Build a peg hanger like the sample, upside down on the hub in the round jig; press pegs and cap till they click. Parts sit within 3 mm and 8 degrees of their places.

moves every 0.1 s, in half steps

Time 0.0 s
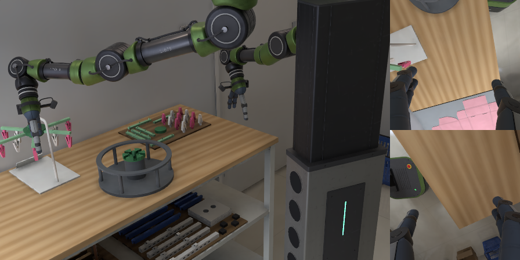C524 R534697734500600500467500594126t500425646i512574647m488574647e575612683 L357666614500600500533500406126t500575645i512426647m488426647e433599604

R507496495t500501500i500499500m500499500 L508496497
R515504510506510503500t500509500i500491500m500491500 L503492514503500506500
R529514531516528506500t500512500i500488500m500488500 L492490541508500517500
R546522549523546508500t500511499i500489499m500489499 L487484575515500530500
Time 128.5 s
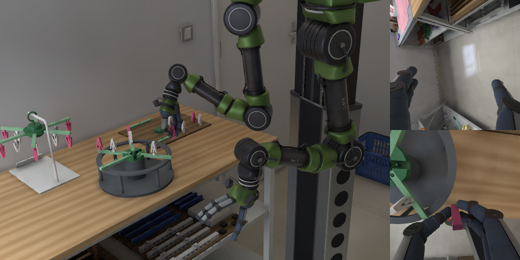C524 R464697681503600509556491582005t500488644i512511646m488510646e549677674 L504707540436571469563571531126t500575645i512426647m488426647e604676589

R477508361500430496500
R483520386498442496500
R489524425498462498500
R496522459
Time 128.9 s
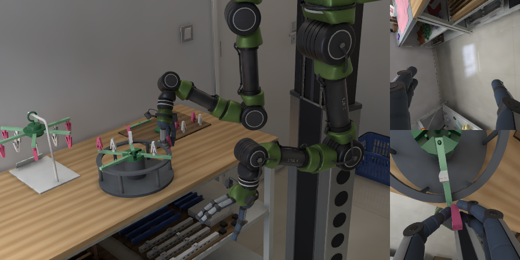C524 R462699665503599510531489594005t500488644i512511646m488510646e544678678 L504708540437571469563571531126t500575645i512426647m488426647e604676589

R500514484498492500500
hold
hold
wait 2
R500506500500496502500
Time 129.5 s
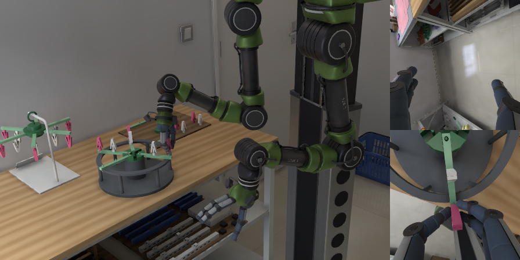C524 R461701662503599510528490596005t500488644i512511646m488510646e544678678 L504708540436571469563571531126t500575645i512426647m488426647e604676589

R500510500500494502500
R502512500
R502510500
R502510500
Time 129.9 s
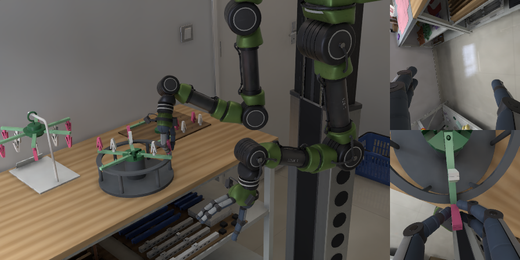C524 R461702662501600510525490596005t500488644i512511646m488510646e544678678 L504708540436571469563571531126t500575645i512426647m488426647e604676589

R502510500
R502508502
hold
hold
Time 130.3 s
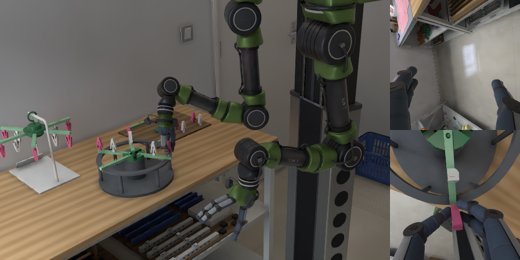C524 R461704662501600510525490596005t500488644i512511646m488510646e545678679 L504708540436571469563571531126t500575645i512426647m488426647e604676589

hold
R502508500
R502514500
R502518500
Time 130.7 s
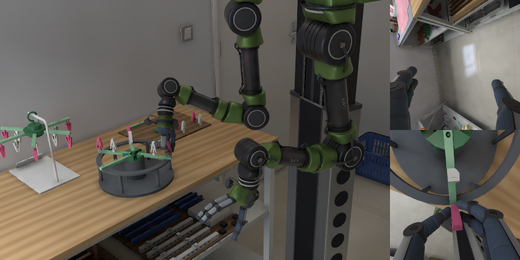C524 R461704662501600510525490596005t500488644i512511646m488510646e545678679 L504708540436571469563571531126t500575645i512426647m488426647e604676589

R502522500
R502522502i500486494m500486494
R502522502
R500510502t500515493m500485493
